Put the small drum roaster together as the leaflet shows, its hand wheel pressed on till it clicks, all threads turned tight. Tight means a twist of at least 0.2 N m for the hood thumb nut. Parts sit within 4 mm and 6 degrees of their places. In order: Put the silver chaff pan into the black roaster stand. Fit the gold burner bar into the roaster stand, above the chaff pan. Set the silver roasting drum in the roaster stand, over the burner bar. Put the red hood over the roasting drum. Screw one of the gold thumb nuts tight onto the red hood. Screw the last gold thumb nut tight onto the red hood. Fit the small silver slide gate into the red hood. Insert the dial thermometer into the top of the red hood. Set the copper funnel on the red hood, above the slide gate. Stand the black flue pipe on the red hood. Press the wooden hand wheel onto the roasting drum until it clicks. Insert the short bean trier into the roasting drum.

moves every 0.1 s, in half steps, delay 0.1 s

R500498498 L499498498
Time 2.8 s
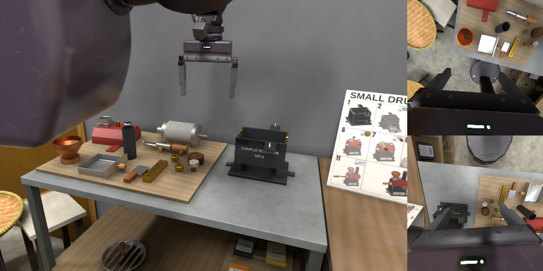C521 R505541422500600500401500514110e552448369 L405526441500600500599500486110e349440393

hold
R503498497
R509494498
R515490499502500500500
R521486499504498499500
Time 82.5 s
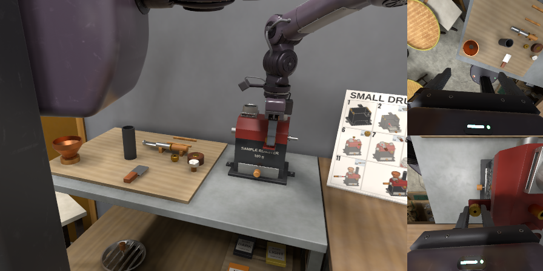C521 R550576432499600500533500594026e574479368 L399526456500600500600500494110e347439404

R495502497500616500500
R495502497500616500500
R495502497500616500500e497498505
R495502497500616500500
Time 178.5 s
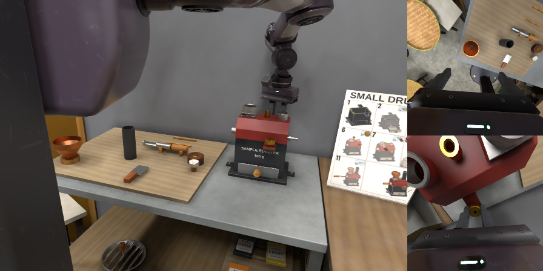C521 R565578478500600500423500564025e554485405 L398526457500600500600500494110e346439403

R512478476497538497500
R510476474497564497500
R512478474497548497500
hold
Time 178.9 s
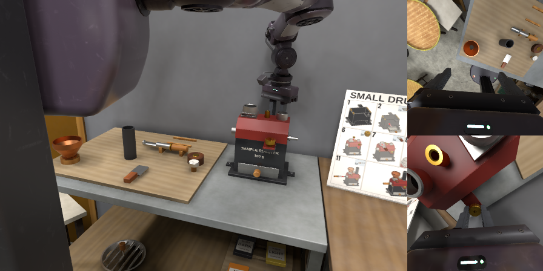C521 R565577477500600500439500579026e554486405 L398526457500600500600500494110e346439403

hold
hold
R498496491500500500500
hold
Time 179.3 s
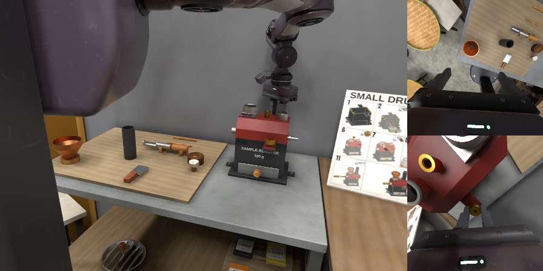C521 R565576477500600500445499583025e554486405 L398526457500600500600500494110e346439403

hold
hold
R497498497500500500500 B500500500
hold
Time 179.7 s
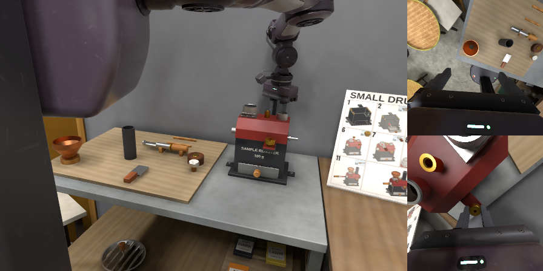C521 R565576477499600501444499583025e553486405 L399526456500600500600500494110e346439404

hold
hold
R499498498500500500500 B500500500
hold
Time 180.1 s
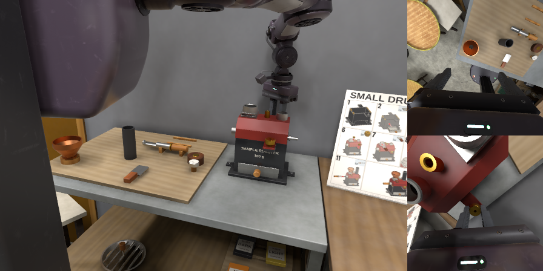C521 R565576477499600501443499582025e553487406 L399526456500600500600500494110e347439404

hold
hold
R499498496500500500510
R499498498500500500509
hold
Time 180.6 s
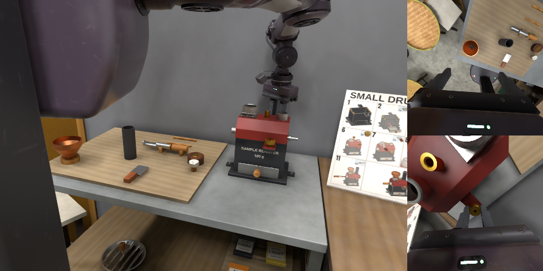C521 R565576477499600501443499582025e552487406 L399526456500600500600500493110e347439404

hold
hold
R497498495
hold
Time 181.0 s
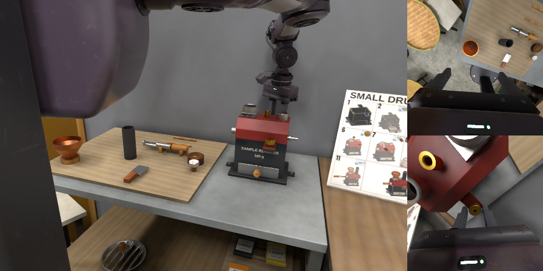C521 R565576478499600501443499582034e552487407 L399526456500600500600500493110e347439404

hold
hold
hold
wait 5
R506494483500472500500
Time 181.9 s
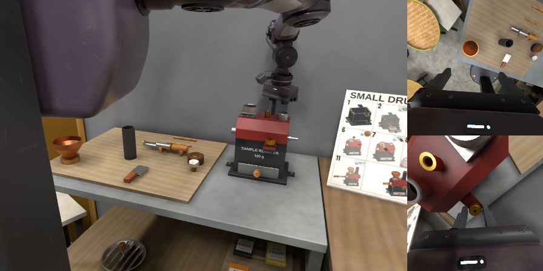C521 R565576478499600501443499582034e552487406 L399526456500600500600500493110e347439404

R512492474500440500500
R508494481500416500500
R506496481499402498500
R506498481499396498500
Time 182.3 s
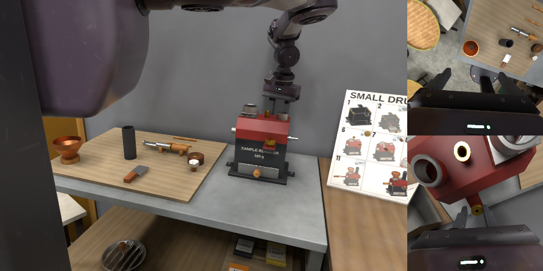C521 R565576477498600501415498553035e555485404 L399526457500600500600500494110e347439404

R506498483499394498500e489484514
R507498489500394498500e489482514
R505498495500394498500e484486515
R499500498500394498500
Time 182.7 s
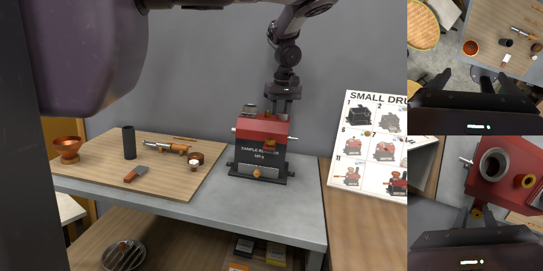C521 R566575474498600500403499476034e555481404 L399526456500600500600500493110e347439404

R496498499500394498500
R497498497500396498500
R497498495500396498500e490500508
R495498495500394500500
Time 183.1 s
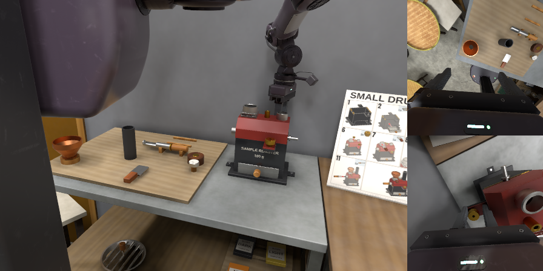C521 R567576474500600500451500413035e554478405 L399526456500600500600500493110e347439404

R489498495500400502500e494510509
R481498494500438502500e492510506
R476498490497478503500
hold
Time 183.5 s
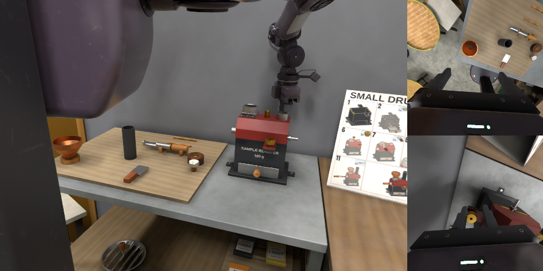C521 R570576475501600501513501401035e554478405 L400526457500600500600500493110e347440404

R472498487497496503500
hold
hold
R478496491
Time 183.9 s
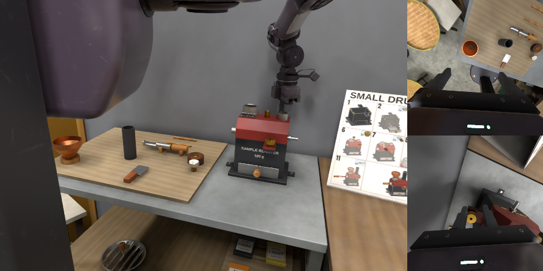C521 R570576475502600501515501401035e554478405 L400526457500600500600500493110e346440404

R483494492
R483488492
R483482492
R483476492
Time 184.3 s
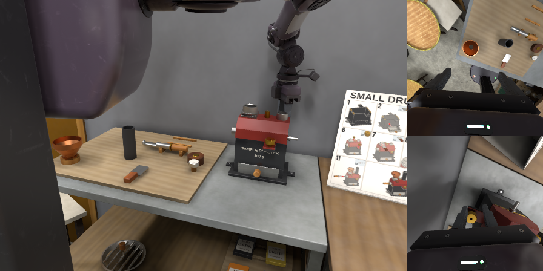C521 R570575475502600500516500401035e553478405 L399526457500600500600500494110e346440403

R484472490
R484474490
R492482492
R499494498
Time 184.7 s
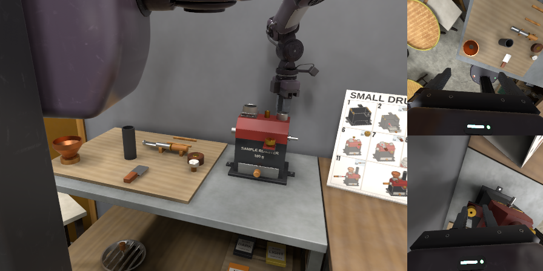C521 R568571475501600500517500401034e554476405 L398526456500600500600500494110e346440404

hold
hold
R499498496
R495496495
